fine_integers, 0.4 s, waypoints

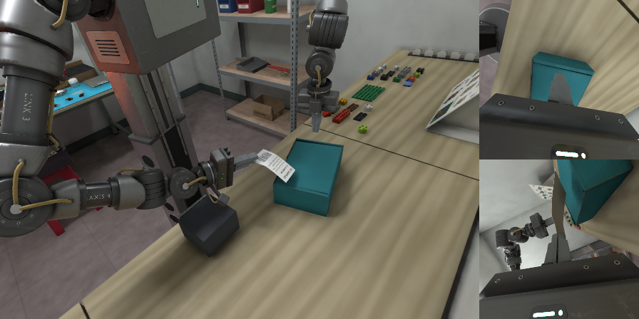R 353 -94 156, 53 84 -12, -20 -1 -98, 0. L 467 130 143, 0 0 -100, 100 5 0, 0. Base. Camera 633 -569 596, -44 65 -62, 87 48 -12
35299,-9399,15591,-15853,6060,-3013,43,46716,13028,14252,21644,22752,25,0,0,0,0

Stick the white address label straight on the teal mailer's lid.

41572,-2191,14775,-15992,5764,-2046,467,47205,12076,14052,21645,22752,22,0,-2,0,-1
